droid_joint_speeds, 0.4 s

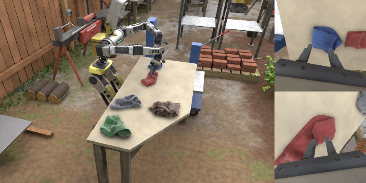R joints 95 -4 -112 65 -77 104 -92, 438 -41 833, -20 -48 -86, -33 -79 52, 30. L joints 97 56 -95 111 94 -89 48, 416 236 885, 0 0 -100, -12 -99 0, 52. Torso joints 320. Base. Camera 830 -1738 1803, -25 79 -56, 95 30 1

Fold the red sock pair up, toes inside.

[0.34, 0.75, 0.29, 0.85, 0.05, -0.26, 0.12, 0.72, -0.03, -0.08, 0.00, -0.01, -0.01, 0.02, 0.07, 0.60, 0.000, 0.000, 0.000, 0.000]
